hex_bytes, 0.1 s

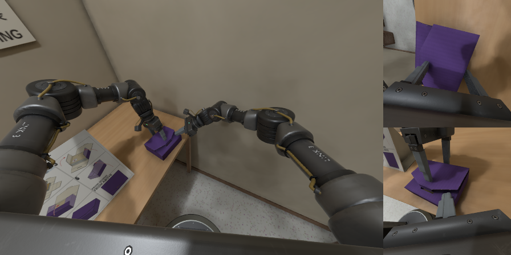R -83 581 462, -80 60 -6, -5 3 100, 0. L -187 584 443, 26 95 -17, -79 31 53, 85. Camera 1464, 0 75 66, 100 0 0

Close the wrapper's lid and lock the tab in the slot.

800800800800800800FF78038008088008008003B6
